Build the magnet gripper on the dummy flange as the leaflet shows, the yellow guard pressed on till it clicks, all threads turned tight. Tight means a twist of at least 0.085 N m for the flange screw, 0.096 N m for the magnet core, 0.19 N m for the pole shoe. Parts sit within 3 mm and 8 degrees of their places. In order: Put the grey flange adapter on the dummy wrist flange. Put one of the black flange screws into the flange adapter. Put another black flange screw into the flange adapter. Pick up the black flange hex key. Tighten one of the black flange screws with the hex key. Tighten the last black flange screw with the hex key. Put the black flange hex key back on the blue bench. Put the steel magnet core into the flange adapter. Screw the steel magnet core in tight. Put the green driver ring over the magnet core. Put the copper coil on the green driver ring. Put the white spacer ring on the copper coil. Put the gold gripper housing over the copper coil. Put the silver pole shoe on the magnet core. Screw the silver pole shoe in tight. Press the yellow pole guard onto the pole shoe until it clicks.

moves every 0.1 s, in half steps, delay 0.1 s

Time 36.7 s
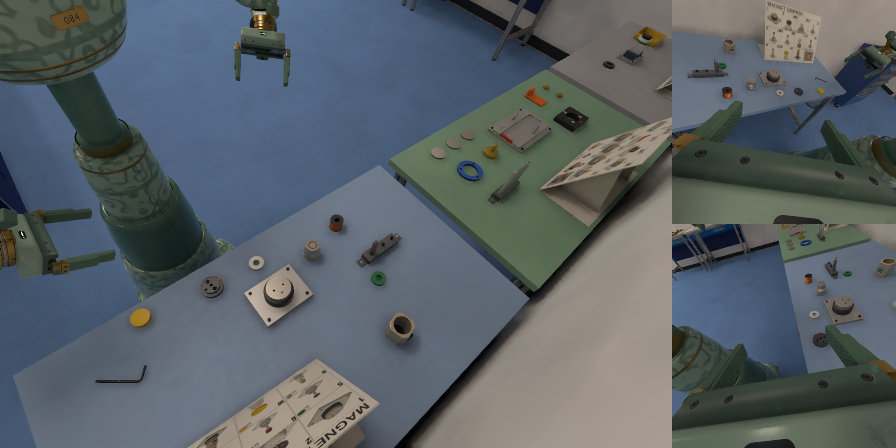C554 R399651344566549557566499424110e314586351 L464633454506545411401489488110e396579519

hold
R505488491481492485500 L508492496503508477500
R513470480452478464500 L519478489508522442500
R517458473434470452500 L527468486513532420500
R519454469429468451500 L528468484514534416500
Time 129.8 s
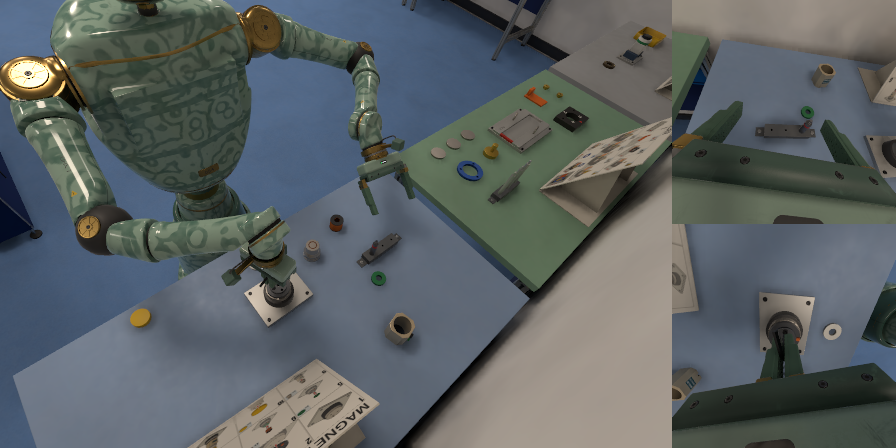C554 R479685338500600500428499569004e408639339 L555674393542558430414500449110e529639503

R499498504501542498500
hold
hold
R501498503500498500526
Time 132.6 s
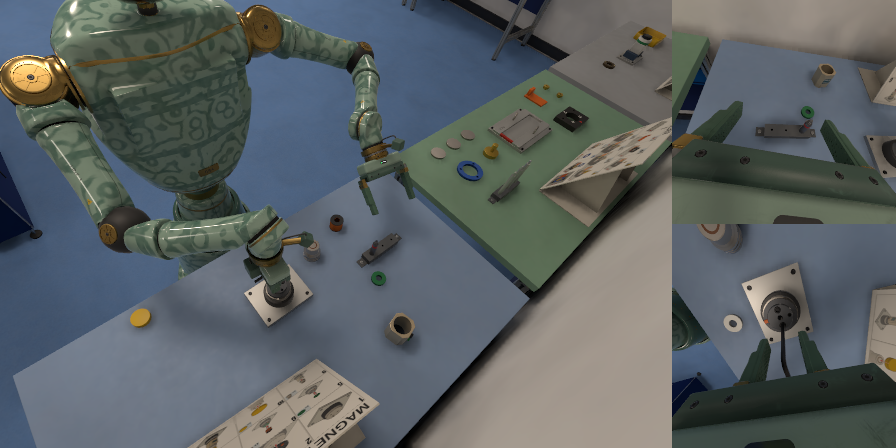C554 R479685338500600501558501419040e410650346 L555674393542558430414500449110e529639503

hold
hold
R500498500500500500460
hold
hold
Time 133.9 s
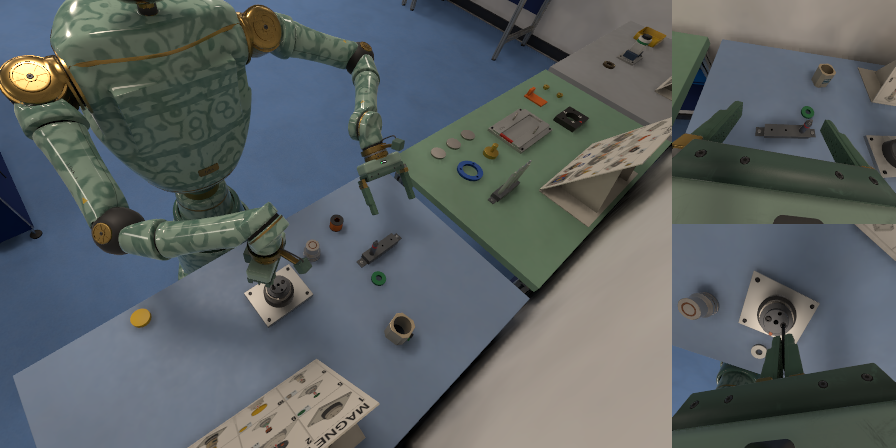C554 R479685340500600501461501408004e409646343 L554674393542558430414500449110e529639503

R502500507502602501500
R504500506500604500500
R504500506500604500500e503490497
R505500504502604501500
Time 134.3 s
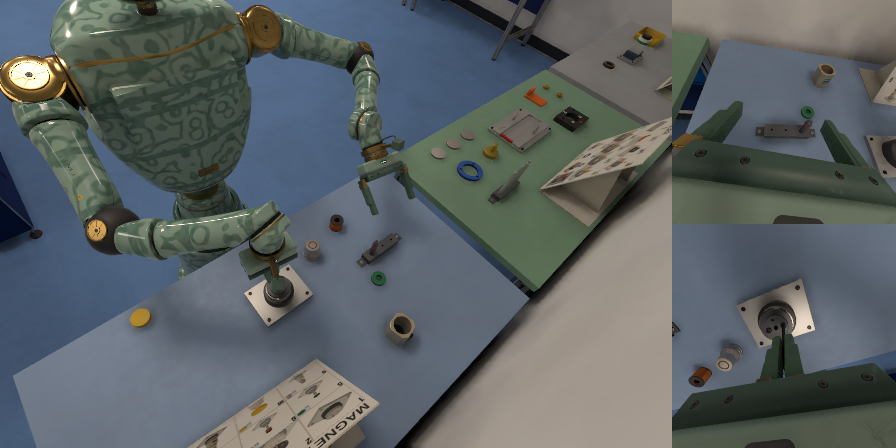C554 R480685341500600500407500463004e409643341 L555674393542558430414500449110e529639503

R506500502503604499500
R506500502503602499500
R506500500500602500500
R504500500502604501500
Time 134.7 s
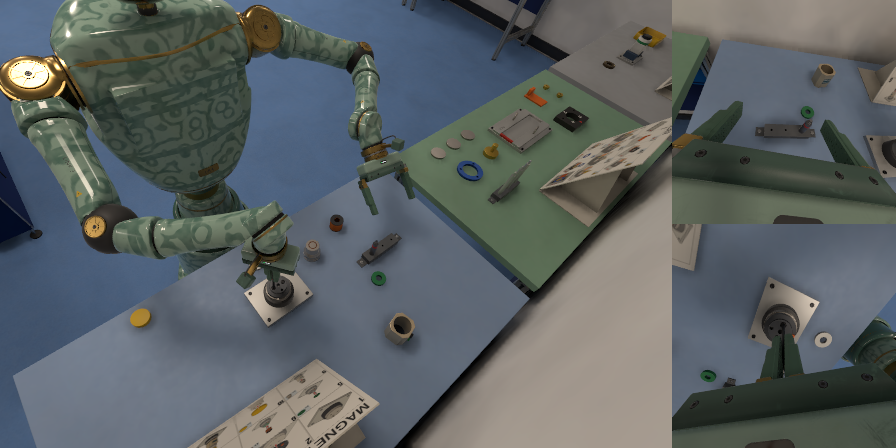C554 R481685341500600500409499540004e410639340 L554674393542558430414500449110e529639503

R505500498501604498500
R503500497501602498500
R503500497501602498500
R502500494502604501500e501492498
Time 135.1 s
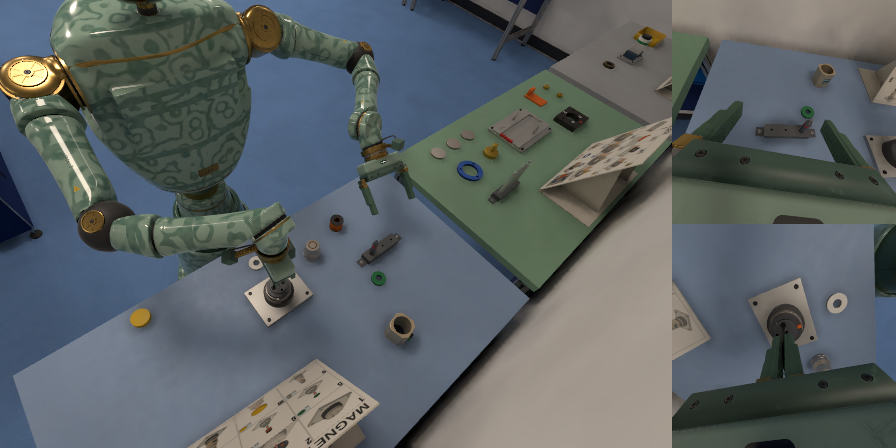C554 R482685340500600500464500593004e410635339 L554674393542558430414500449110e529639503

R502500494502604501500
R500500496501604498500
R498500495501602498500
R498500495500604500500
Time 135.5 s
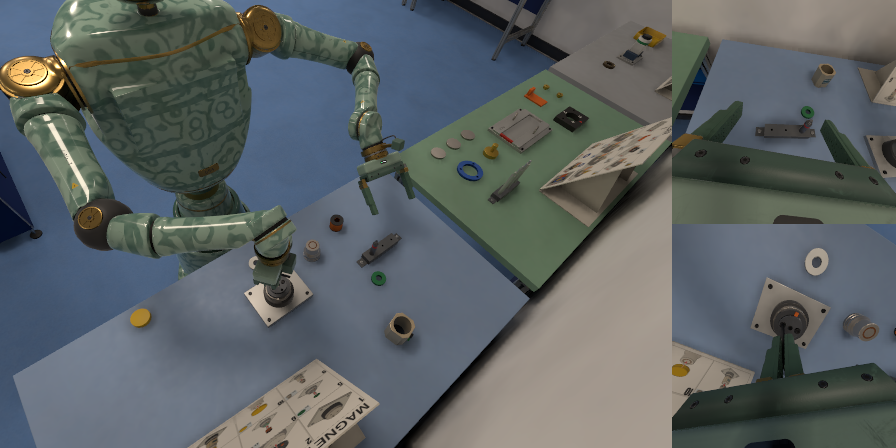C554 R482685339500600501541499591004e410633338 L554674393542558430414500449110e529639503

R497500497500604500500
R497500497500580500500
R498500499503540499500
hold
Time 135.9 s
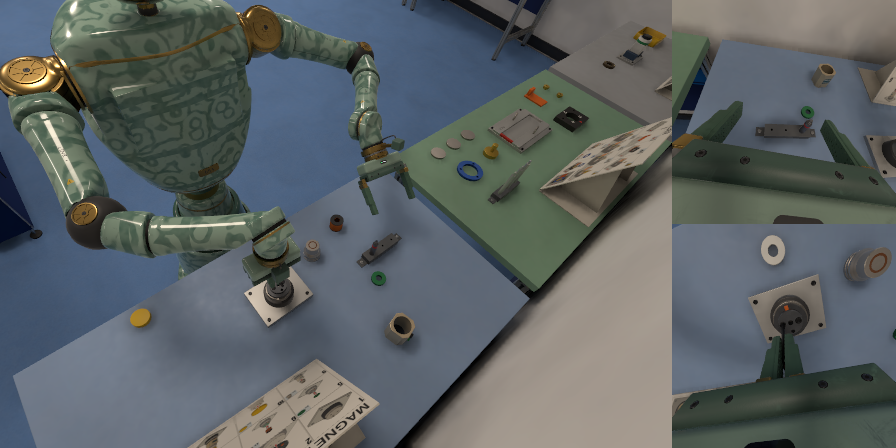C554 R481685338500600500583500555005e409630337 L554674393542558430414500449110e529639503

hold
hold
R501500503500484500500
R501498503500468500500
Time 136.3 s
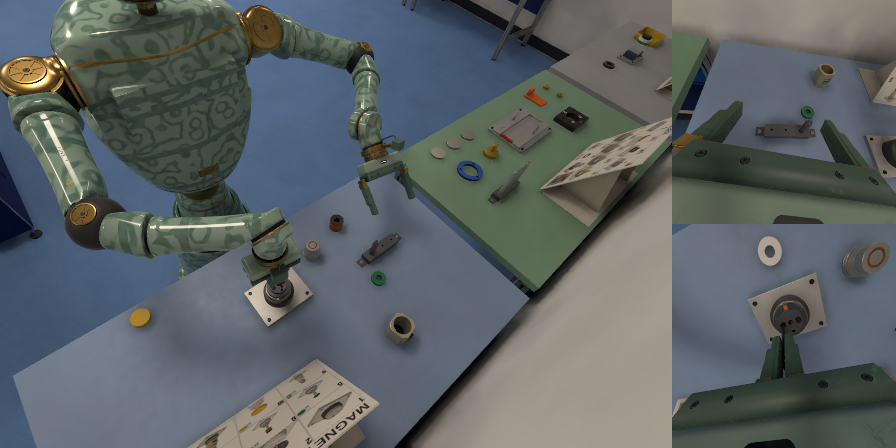C554 R482685338500600500581500559005e409630337 L554674393542558430414500449110e529639503

R500488500500474500500
R500478500500482500500
R499480502500460500500
R500488506500432500500
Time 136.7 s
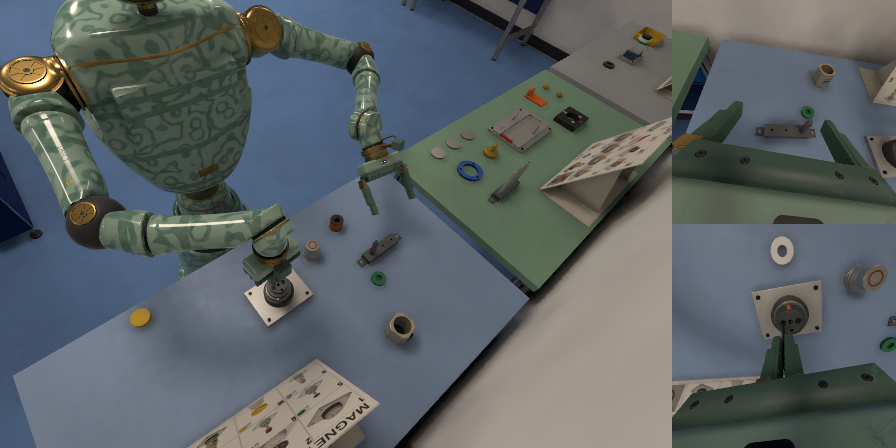C554 R482682338500600501564500577004e410629337 L555674393542558430414500449110e529639503

R502494507499416502500
R502496507499410502500
R504496508500406500500
R504496508498406499500
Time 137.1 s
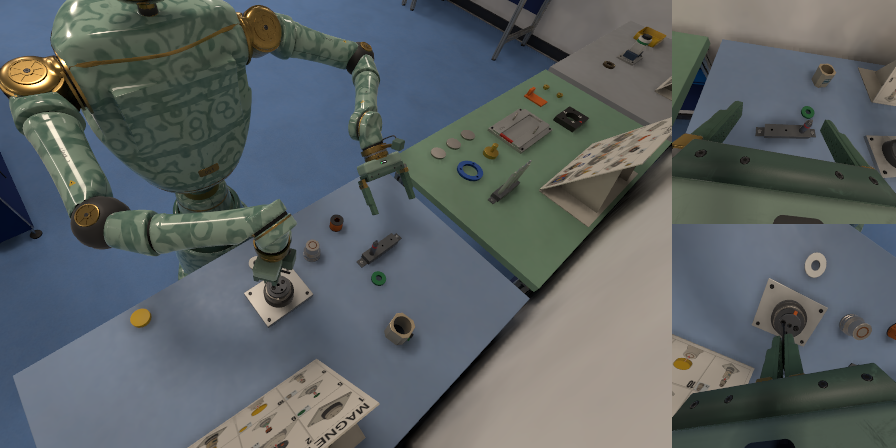C554 R482681340499600501502499600004e411632338 L555674393542558430414500449110e529639503

R502498507497408501500
R502496507499408502500e506520513
R502496507500406500500
R504498508500406500500
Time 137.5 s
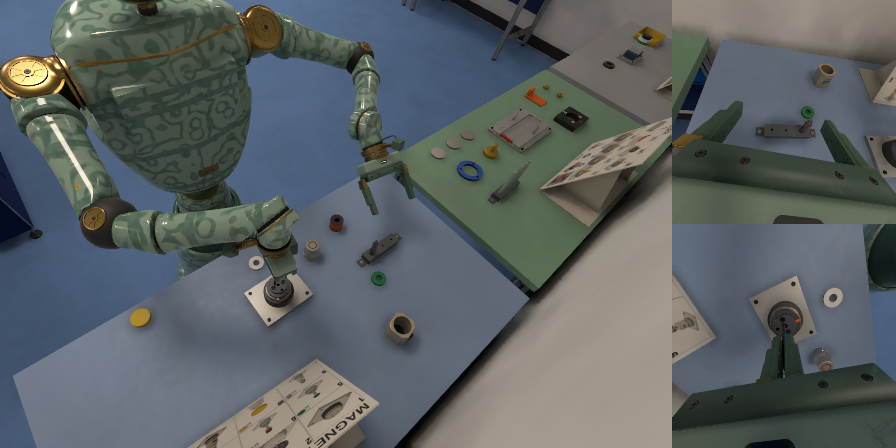C554 R483680341499600500436499577004e412636340 L555674393542558430414500449110e529639503

R502496507498408499500
R502496507498408499500
R502496507499406502500
R503498510499406502500
